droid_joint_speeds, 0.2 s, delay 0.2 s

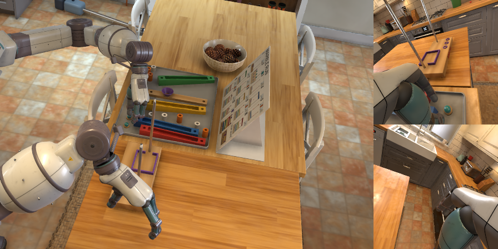R joints 142 66 -73 87 67 -98 43, 777 -553 288, 0 0 -100, 87 -50 0, 119, tips 21 -14 152, 30 130 154, 6 130 155. L joints 112 50 -62 105 101 -74 -8, 708 122 52, -16 -7 -99, -44 90 1, 15, tips 22 -33 153, 23 -83 155, 8 -54 93. Torso joints 289. Base. Camera 816 -1384 1345, 6 75 -65, 99 3 12

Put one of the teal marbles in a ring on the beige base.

[0.00, 0.00, 0.00, 0.00, 0.00, 0.00, 0.00, 0.00, 0.000, 0.000, 0.000, 0.000, 0.000, 0.000, 0.000, 0.000, 0.000, -0.08, 0.02, -0.01, 0.06, -0.06, 0.06, 0.01, 0.87, 0.000, 0.000, 0.000, 0.000, 0.000, 0.000, 0.000, 0.000, 0.000, 0.000, 0.000, 0.000, 0.00]
